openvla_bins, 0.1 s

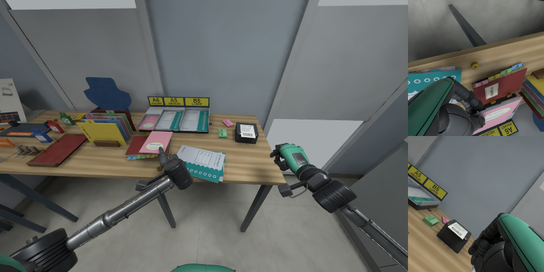R 272 79 535, -7 18 98, -10 -98 18, 0, tips 21 44 80, 18 48 125, 6 44 75, -10 40 66, -22 39 60. L -176 63 560, -48 -62 62, 3 -71 -70, 0, tips 15 -38 125, 25 -52 126, 6 -53 125, -10 -43 56, -22 -42 51. Base. Head 3 38. Camera 1404, -1 -76 -64

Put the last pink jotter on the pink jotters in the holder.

128 128 128 128 128 128 0 128 128 128 128 128 128 128 128 128 128 128 128 128 128 128 128 128 128 128 128 128 0 128 128 128 128 128 128 128 128 128 128 128 128 128 128 128 139 138 128 128 128
